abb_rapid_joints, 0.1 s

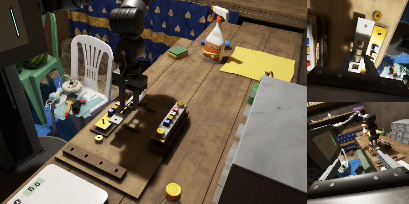R joints 32 61 11 127 -65 51 -98, 364 -262 332, -4 98 -20, 100 3 -2, 110. L joints 105 33 -109 104 -71 10 -95, 527 221 92, 3 -8 -100, -97 -23 -1, 40. Torso joints 624. Camera 1031 -273 655, -49 62 -61, 76 65 5
T_ROB_R: MoveAbsJ [31.7,60.7,11.3,126.5,-65.1,51.1,-97.8], vmax, fine, tool0;
T_ROB_R: g_MoveTo 110.0;
T_ROB_L: MoveAbsJ [105.4,32.7,-109.4,104.5,-71.1,9.9,-94.9], vmax, fine, tool0;
T_ROB_L: g_MoveTo 39.5;
Set_torso [623.6];

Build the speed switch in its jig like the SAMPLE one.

T_ROB_R: MoveAbsJ [31.6,60.7,11.4,126.6,-65.1,51.1,-97.8], vmax, fine, tool0;
T_ROB_L: MoveAbsJ [105.4,34.7,-107.9,113.8,-71.7,7.8,-87.8], vmax, fine, tool0;
T_ROB_L: g_MoveTo 29.8;
